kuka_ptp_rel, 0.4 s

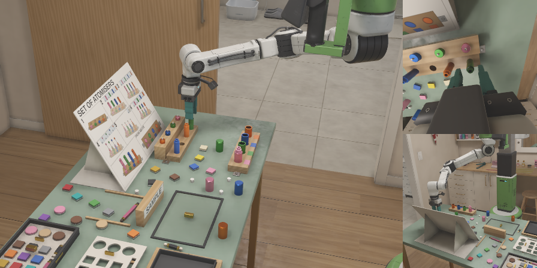R joints 53 71 -97 83 72 -82 29, 896 -166 887, 0 0 -100, 6 -100 0, 38. Torso joints 495. Base. Camera 307 1515 1804, 27 -83 -49, -95 -32 2

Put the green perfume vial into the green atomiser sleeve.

PTP_REL {A1 -0.52, A2 -1.10, A3 -0.41, A4 -1.63, A5 -0.83, A6 1.00, A7 -0.73}
